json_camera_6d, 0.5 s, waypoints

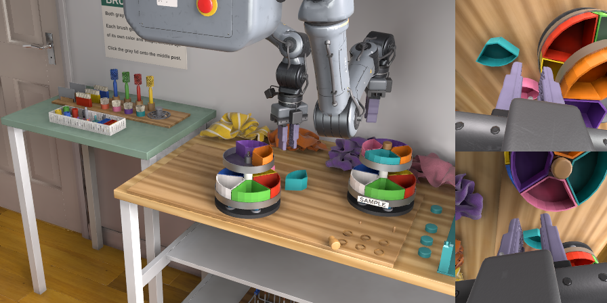R 414 -102 1634, -1 91 41, -8 41 -91, 24. L 173 -21 1628, -1 92 40, -91 16 -38, 24. Base. Camera 830, 1 -91 -41
{"right": {"position": [0.414, -0.102, 1.634], "rotation": [0.997, 0.041, -0.067, -0.077, 0.406, -0.911], "gripper": 0.024}, "left": {"position": [0.173, -0.021, 1.628], "rotation": [0.417, 0.368, -0.831, -0.909, 0.163, -0.384], "gripper": 0.024}, "base": [0.000, 0.000, 0.000]}

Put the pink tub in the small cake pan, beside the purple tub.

{"right": {"position": [0.414, -0.103, 1.634], "rotation": [0.997, 0.041, -0.067, -0.077, 0.406, -0.911], "gripper": 0.024}, "left": {"position": [0.145, -0.010, 1.685], "rotation": [0.844, 0.224, -0.487, -0.536, 0.338, -0.773], "gripper": 0.024}, "base": [0.000, 0.000, 0.000]}
